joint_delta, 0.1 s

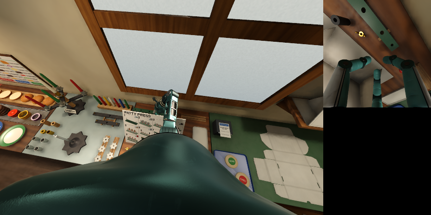R joints -2 24 71 40 -106 84, 484 80 107, -5 -1 -100, 30 -95 -1, 33, tips 0 -25 152, 22 12 152, -22 12 153. Torso joints 828. Base. Camera 96 11 887, 50 9 -86, 17 -99 0

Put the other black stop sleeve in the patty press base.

R439526445496511459501t500500500i500500500m500500500 B500500500
